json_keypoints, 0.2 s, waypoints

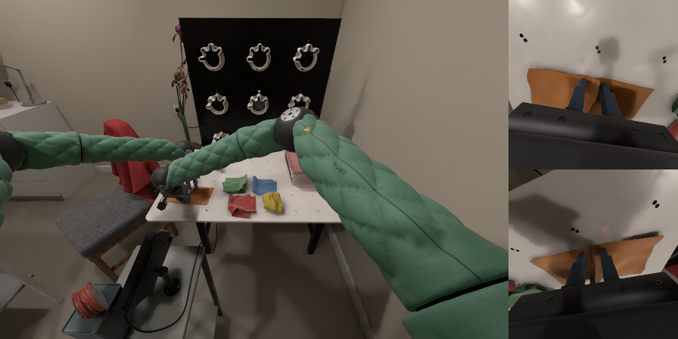R 738 350 16, 37 -2 -93, 5 100 0, 24. L 832 342 14, -4 0 -100, -5 -100 0, 24. Base. Head 2 36. Camera 149 9 638, 80 3 -60, 4 -100 0
{"right": {"points": [693.5, 352.2, 127.4, 736.8, 327.6, 16.0, 739.2, 371.9, 16.0]}, "left": {"points": [836.2, 342.1, 133.9, 830.4, 319.6, 14.1, 832.8, 364.0, 13.9]}, "base": [0.0, 0.0, 0.000], "head": [0.035, 0.630]}

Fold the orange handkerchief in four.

{"right": {"points": [693.8, 351.3, 122.7, 737.1, 330.5, 11.2, 739.1, 366.8, 11.2]}, "left": {"points": [835.3, 342.3, 126.9, 829.5, 322.5, 7.2, 831.6, 361.0, 6.9]}, "head": [0.034, 0.628]}
